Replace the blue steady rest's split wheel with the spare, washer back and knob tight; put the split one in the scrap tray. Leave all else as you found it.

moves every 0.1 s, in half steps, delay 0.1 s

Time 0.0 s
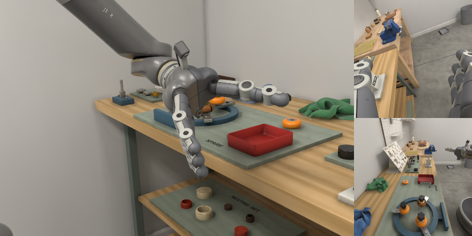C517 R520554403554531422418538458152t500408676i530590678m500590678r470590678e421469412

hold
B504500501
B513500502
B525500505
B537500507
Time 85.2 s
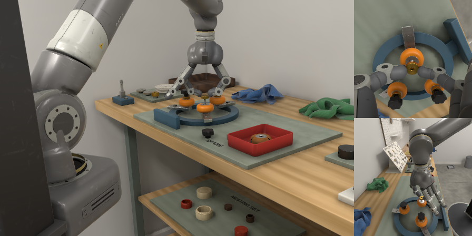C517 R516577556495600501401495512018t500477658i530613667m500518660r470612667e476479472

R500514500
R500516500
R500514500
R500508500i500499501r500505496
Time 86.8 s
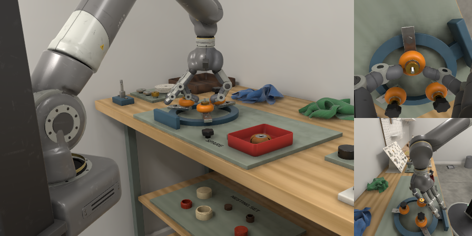C517 R516581556495600501401495511035t500470658i530618663m500528660r470621660e477480472

R500454498i500505496
R501450494502500496500i500504496r500502498
R499462474511494489500i500502498
R495476453522488480500r500503498
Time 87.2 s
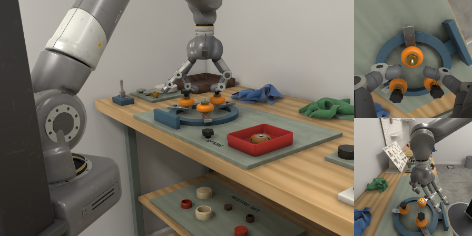C517 R516571555497600503401497510036t500469658i530623658m500528660r470622659e475477470

R495484439529484473500r500503497
R495488437529484471500r500502498
R496492447523488476500
R498494462516490482500
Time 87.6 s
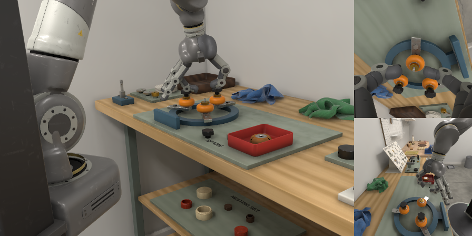C517 R515568542517595525401517500036t500469658i530625657m500528660r470625657e459461447

R500498480509494489500
hold
hold
hold
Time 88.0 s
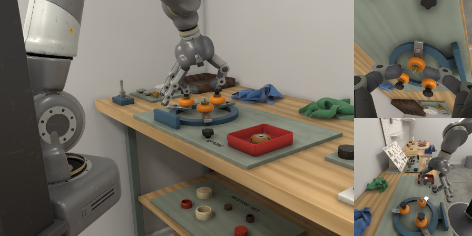C517 R515568539521593530403522498036t500469658i530625657m500528660r470625657e455459443

hold
Rt500496506i500497503m500505505r500497503
Rt500479517i500487510m500522515r500487510
Rt500456520i500477516m500544519r500477516
Rt500446512i500471517m500548512r500476516
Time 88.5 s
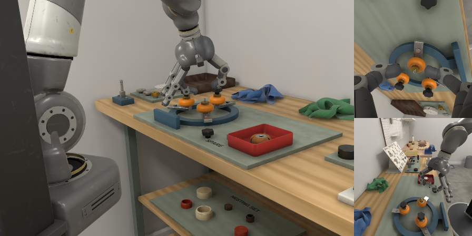C517 R515568539521593529402522498049t500463665i530621660m500536667r470621660e455459443

Rt500463504i500478512m500539503r500478512
Rt500479498i500487506m500520498
Rt500491497m500509498
Rt500495498r500497501
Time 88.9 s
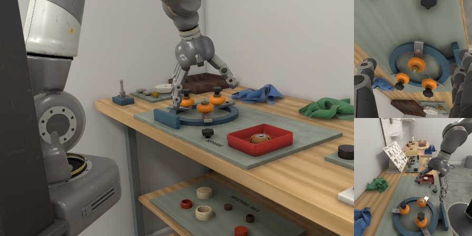C517 R515568539521593529402522498152t500411678i530592678m500588679r470592678e455459443

Rt500499498i500497500m500499499r500496500
R500502498t500509499i500489500m500490500r500488500
R500502496t500511499i500488500m500488500r500489500
R500500496498498500500t500510500i500489500m500489500r500489500
